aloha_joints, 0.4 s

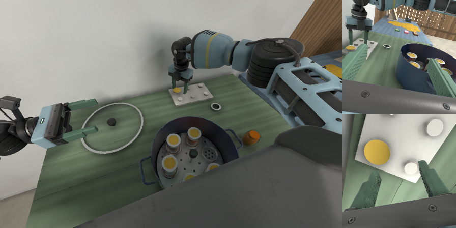R joints 118 26 -105 56 -81 79 85, 656 -245 71, 0 0 -100, -82 -57 0, 61. L joints 86 60 -71 109 -14 43 -94, 471 114 223, 1 -100 0, -100 -1 -1, 95. Torso joints 404. Base. Camera 189 -26 502, 58 -21 -78, -34 -94 0
[1.504, 1.041, -1.231, 1.895, -0.252, 0.745, -1.636, 0.86, 2.066, 0.447, -1.832, 0.982, -1.406, 1.374, 1.482, 0.56, 0.404, 0.000, 0.000, 0.000]

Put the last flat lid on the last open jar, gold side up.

[1.503, 1.041, -1.231, 1.895, -0.251, 0.745, -1.637, 0.86, 2.066, 0.447, -1.832, 0.982, -1.406, 1.374, 1.483, 0.56, 0.404, 0.018, 0.002, 0.000]
